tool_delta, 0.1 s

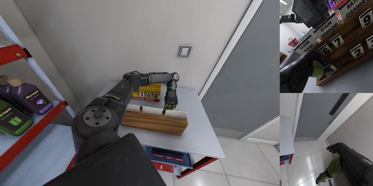R 446 79 -67, 0 100 0, 84 0 55, 96, tips 15 -12 123, 21 106 124, 4 106 125, -13 107 122, -28 104 102. L 175 504 398, -4 98 -20, 19 21 96, 0, tips 15 -40 125, 24 -55 125, 6 -55 126, -9 -40 59, -21 -40 53. Base. Head 57 41. Camera 579, 0 66 75, 100 0 0

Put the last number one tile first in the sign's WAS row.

R500500500500500500500 L500496480t501490496i499504499m500505498r500499499l500500499 B500500500 E499500
